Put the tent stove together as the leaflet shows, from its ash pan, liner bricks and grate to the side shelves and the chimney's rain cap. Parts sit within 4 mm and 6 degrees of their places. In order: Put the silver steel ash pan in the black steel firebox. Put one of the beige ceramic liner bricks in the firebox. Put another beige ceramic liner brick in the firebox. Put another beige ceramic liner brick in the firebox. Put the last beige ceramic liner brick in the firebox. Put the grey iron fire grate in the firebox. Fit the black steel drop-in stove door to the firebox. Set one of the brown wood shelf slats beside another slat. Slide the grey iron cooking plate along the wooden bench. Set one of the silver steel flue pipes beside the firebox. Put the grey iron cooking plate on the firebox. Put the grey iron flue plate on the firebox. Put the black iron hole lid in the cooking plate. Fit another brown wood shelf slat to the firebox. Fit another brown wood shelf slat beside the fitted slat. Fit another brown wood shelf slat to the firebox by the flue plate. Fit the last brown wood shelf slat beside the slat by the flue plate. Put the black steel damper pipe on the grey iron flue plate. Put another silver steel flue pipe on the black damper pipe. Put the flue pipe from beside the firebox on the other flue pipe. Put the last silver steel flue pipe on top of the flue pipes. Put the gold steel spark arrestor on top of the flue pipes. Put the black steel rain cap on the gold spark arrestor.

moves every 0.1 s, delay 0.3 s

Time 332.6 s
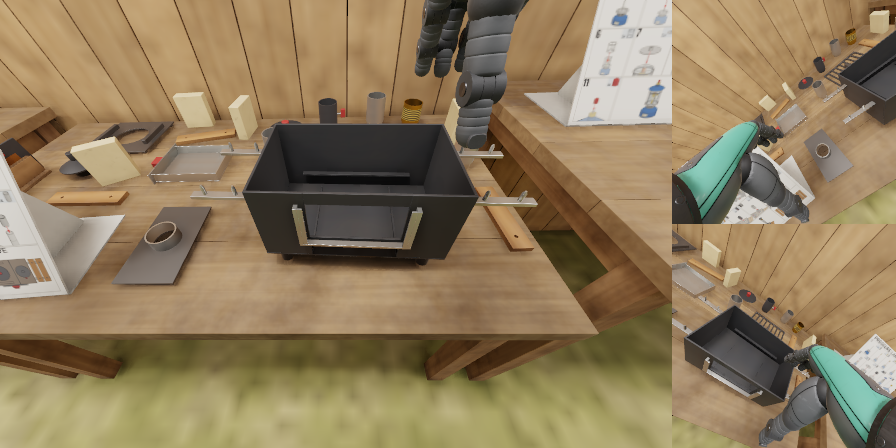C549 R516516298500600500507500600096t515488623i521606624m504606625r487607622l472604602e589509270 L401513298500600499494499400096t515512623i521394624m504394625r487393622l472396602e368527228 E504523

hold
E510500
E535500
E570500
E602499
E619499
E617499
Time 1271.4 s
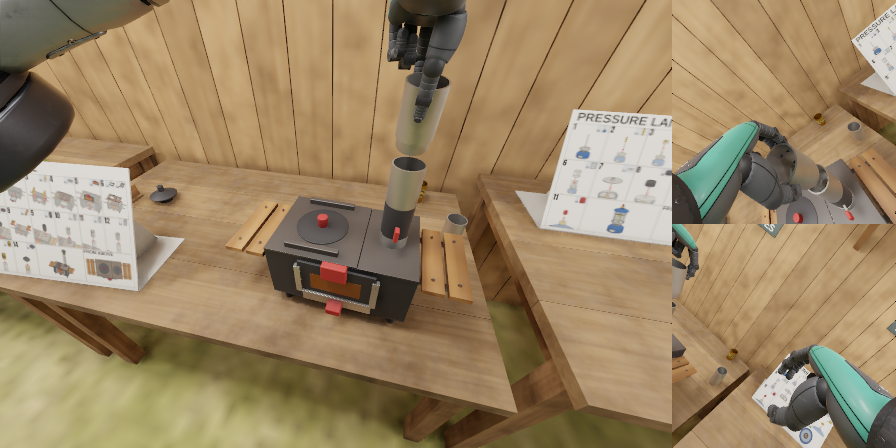C541 R618513296498588547496453588046t516516624i524577626m506577625r490540566l479540559e620550204 L525522341503598518475518405047t515488625i525426626m507427625r490457556l478458551e440509287 E497526

hold
L499502501
L498504501500501500500
L498505501
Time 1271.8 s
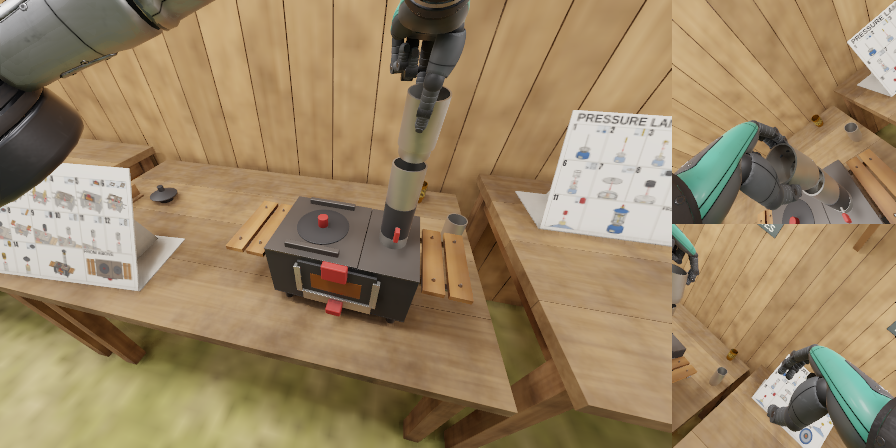C541 R618513296498588547496453588046t516516624i524577626m506577625r490540566l479540559e621550204 L526524341504598519474519405047t515488625i525426626m507427625r490457556l478458551e439510288 E497526

L498505501500501499500
L499505500
L499504500
L499503499
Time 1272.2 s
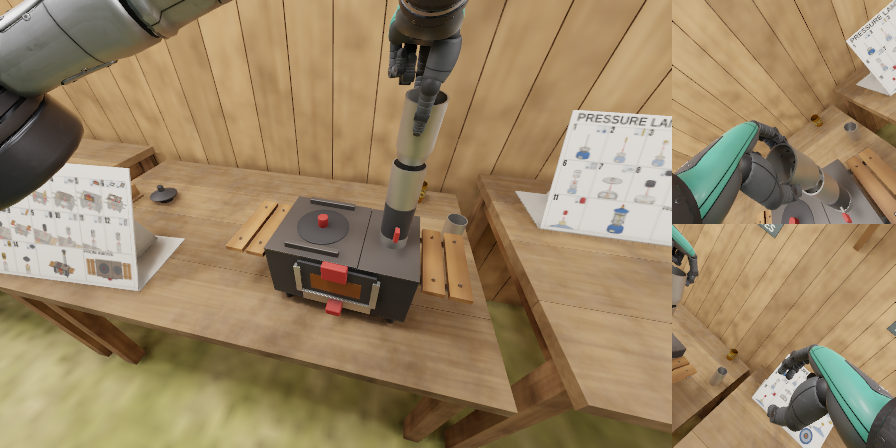C541 R618513296498588547496453588046t516516624i524577626m506577625r490540566l479540559e621550204 L526526341504598519473519406047t515488625i525426626m507427625r490457556l478458551e439511288 E497526

L499502497
L499501494
L499500497497500501500
L500500502494501502500
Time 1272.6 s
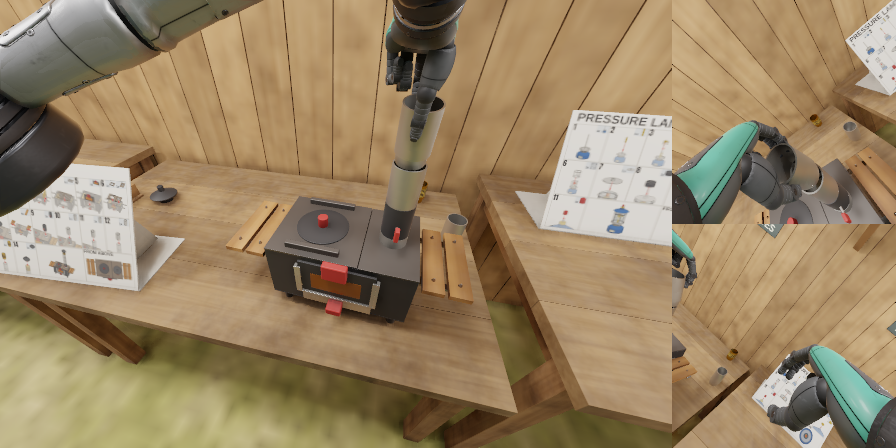C541 R618513296498588547496453588046t516516624i524577626m506577625r490540566l479540559e621550204 L525528341505598519473519406047t515488625i525426626m507427625r490457556l478458551e437513288 E497526

L502500506491500502500
L502501507491500502500
L502500507492500502500
L502500506493500502500
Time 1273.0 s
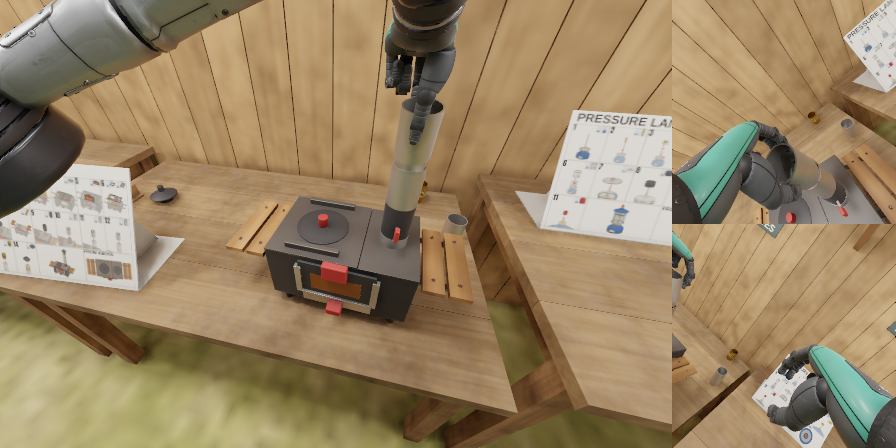C541 R618513296498588547496453588046t516516624i524577626m506577625r490540566l479540559e621550204 L525528341504599515472515405047t515488625i525426626m507427625r490457556l478458551e438513288 E497526

L501501505494500502500
L500504503
L500505501
L500506500
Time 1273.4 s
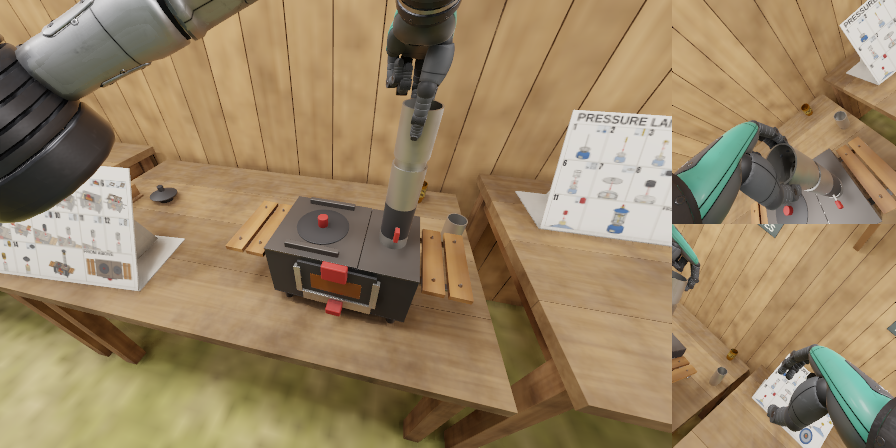C541 R618513296498588547496453588046t516516624i524577626m506577625r490540566l479540559e621550204 L526529343501600502472503404047t515488625i525426626m507427625r490457556l478458551e444512288 E497526

L500505500
L500505501
L500503501
hold
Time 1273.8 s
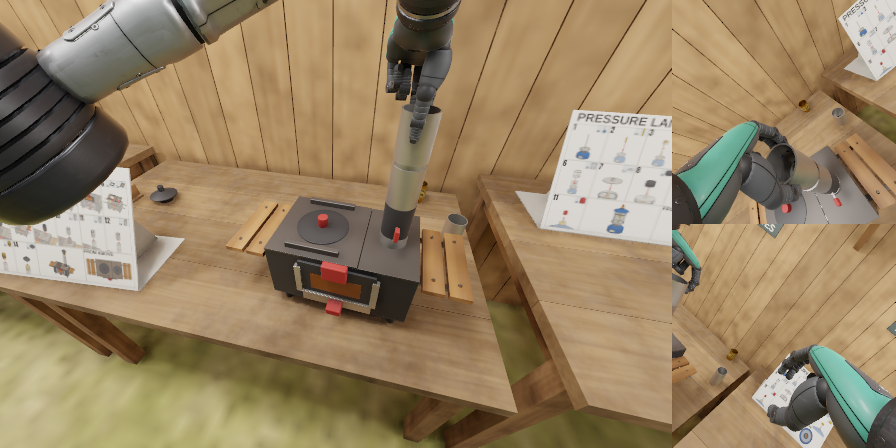C541 R618513296498588547496453588046t516516624i524577626m506577625r490540566l479540559e621550204 L526531344500600500472500404047t515488625i525426626m507427625r490457556l478458551e445513288 E497526

hold
L499500500t504463491i497521494m499517494
Lt502482498i498510498m499508498
L500500500t499500500i500499500m500499500
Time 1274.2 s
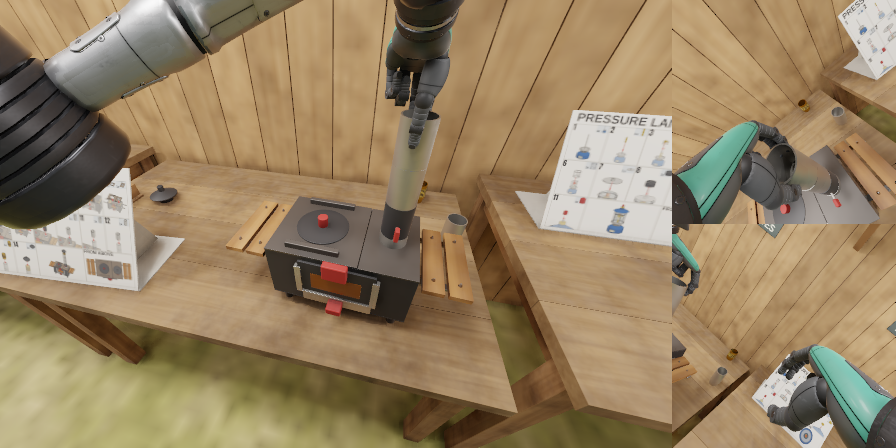C541 R618513296498588547496453588046t516516624i524577626m506577625r490540566l479540559e621550204 L526533344500600500472500404047t515488625i525426626m507427625r490457556l478458551e445514289 E497526

Lt499501500
Lt500501500i500498500m501498500
Lt500501500i500498500m500498500
Lt500502500i500496500m500496500
Lt500505499i500491500m500491500r500502503l500501504
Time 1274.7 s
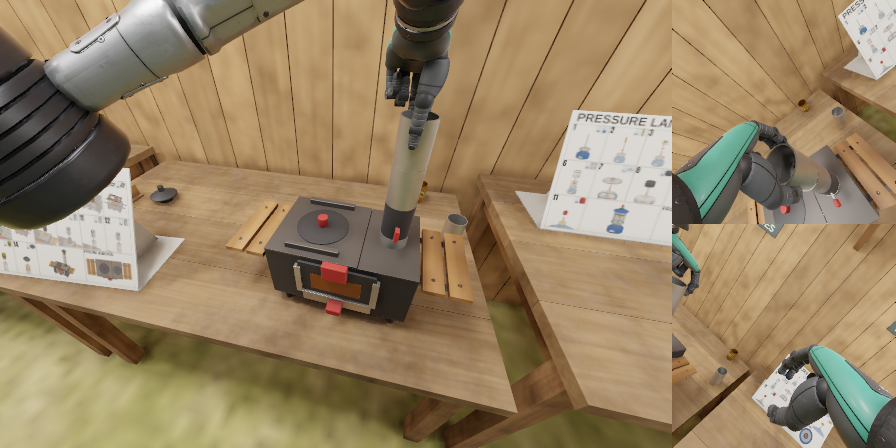C541 R618513296498588547496453588046t516516624i524577626m506577625r490540566l479540559e621550204 L526533344500600500472500404051t515491625i525425626m507426625r490457556l478458551e445514289 E497526

Lt500505499i499490499m500489500r500501503l500501503
Lt500502500i499493500r500502507l501502505
Lt500499500m499496500r500500504l500500503
Li500499500r500500504l500500503
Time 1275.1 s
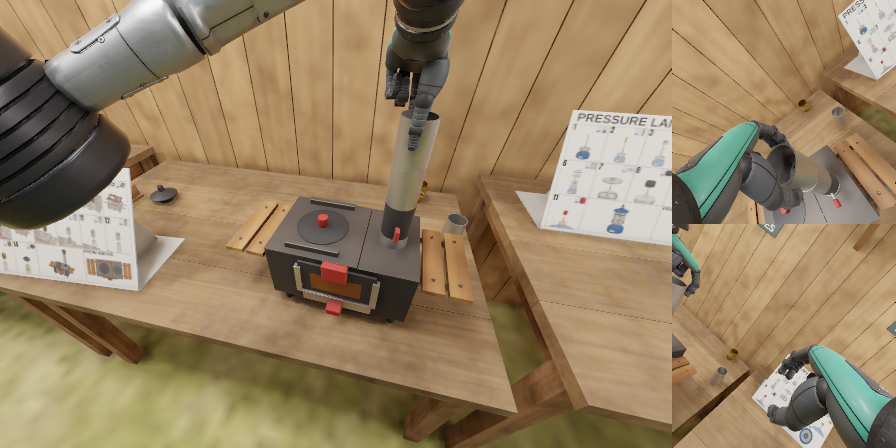C541 R618513296498588547496453588046t516516624i524577626m506577625r490540566l479540559e621550204 L526533344500600500472500404061t515495624i525418626m507419625r490458558l478459553e445514289 E497526

Lt500498500r500500502l500500503
Lr500500502l500500502
hold
Rt499499500i500501500m500501500 Lr500501501l501500501
R497505507499501500500t499494500i500506500m500506500 L500497499r500501501
